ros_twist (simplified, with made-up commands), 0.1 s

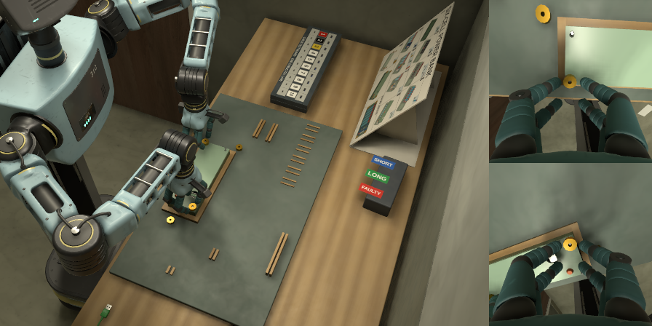R 390 -111 64, 0 0 -100, -47 -88 0, 24, tips 18 -20 131, 19 20 131, -19 20 131, -19 -20 131. L 357 96 64, 0 0 -100, -11 -99 0, 26, tips 19 21 131, 19 -21 131, -19 -21 131, -19 20 131. Base. Camera 716 -782 1199, -15 58 -80, 97 25 0

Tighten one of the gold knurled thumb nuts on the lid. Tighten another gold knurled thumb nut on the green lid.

right_twist: {linear: {x: 0.009, y: -0.046, z: -0.003}, angular: {x: 0.00, y: 0.00, z: 2.25}}
right_gripper: {position: 0.024}
right_thumb: {thumb_x: 0.000, thumb_y: 0.000, thumb_z: 0.000}
right_index: {index_x: 0.000, index_y: 0.000, index_z: 0.000}
right_middle: {middle_x: 0.000, middle_y: 0.000, middle_z: 0.000}
right_ring: {ring_x: 0.000, ring_y: 0.000, ring_z: 0.000}
left_twist: {linear: {x: 0.012, y: -0.035, z: 0.001}, angular: {x: 0.01, y: 0.00, z: 2.06}}
left_gripper: {position: 0.026}
left_thumb: {thumb_x: 0.000, thumb_y: 0.000, thumb_z: 0.000}
left_index: {index_x: 0.000, index_y: 0.000, index_z: 0.000}
left_middle: {middle_x: 0.000, middle_y: 0.000, middle_z: 0.000}
left_ring: {ring_x: 0.000, ring_y: 0.000, ring_z: 0.000}
cmd_vel: {linear: {x: 0.000, y: 0.000}, angular: {z: 0.00}}
